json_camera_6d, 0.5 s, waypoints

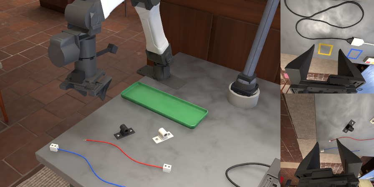R -132 3 916, -5 86 51, 94 21 -27, 55. L 304 201 606, 1 82 57, 79 34 -51, 75. Camera 1495, 0 -82 -57
{"right": {"position": [-0.132, 0.003, 0.916], "rotation": [0.342, -0.467, 0.816, 0.938, 0.214, -0.271], "gripper": 0.055}, "left": {"position": [0.304, 0.201, 0.606], "rotation": [0.615, -0.457, 0.643, 0.789, 0.344, -0.509], "gripper": 0.075}}

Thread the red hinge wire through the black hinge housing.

{"right": {"position": [-0.123, 0.037, 0.907], "rotation": [-0.244, -0.507, 0.827, 0.970, -0.119, 0.213], "gripper": 0.041}, "left": {"position": [0.304, 0.201, 0.606], "rotation": [0.615, -0.457, 0.643, 0.789, 0.344, -0.509], "gripper": 0.075}}
